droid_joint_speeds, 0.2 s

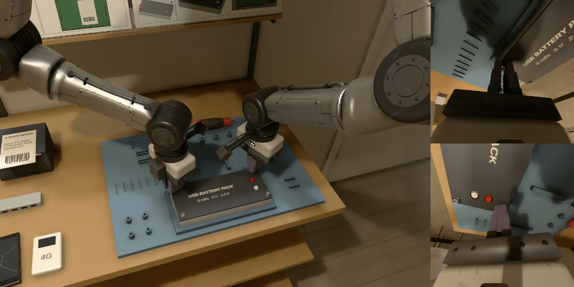R joints -53 -9 -17 106 -23 -57 79, 5 -83 68, 0 0 -100, 89 46 0, 0. L joints 23 26 -127 108 4 -74 -123, 2 116 68, 0 0 -100, -90 -43 0, 8. Torso joints 609. Base. Camera -503 213 688, 67 -25 -69, -31 -95 4

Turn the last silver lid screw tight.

[0.00, 0.00, 0.00, 0.02, 0.00, -0.01, -0.01, 0.80, 0.01, 0.00, 0.00, 0.01, 0.00, -0.01, 0.00, 0.79, 0.004, 0.000, 0.000, 0.00]
